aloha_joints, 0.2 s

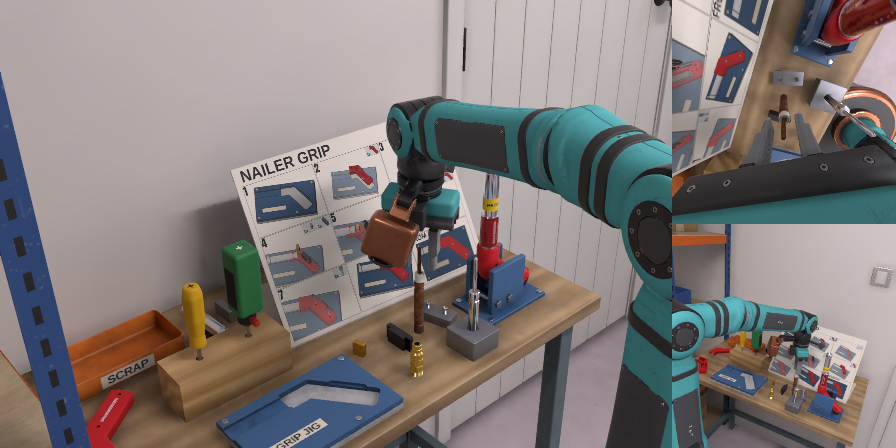R joints -52 -8 115 0 73 -138, 372 393 898, 0 0 -100, 16 -99 0, 30. Base. Camera -683 -73 1615, 75 44 -49, 48 -87 -4
[-0.900, -0.141, 2.000, 0.002, 1.282, -2.404, 0.27, 0.000, 0.000, 0.000]

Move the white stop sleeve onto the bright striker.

[-0.901, -0.133, 2.028, 0.002, 1.246, -2.404, 0.27, 0.000, 0.000, 0.000]
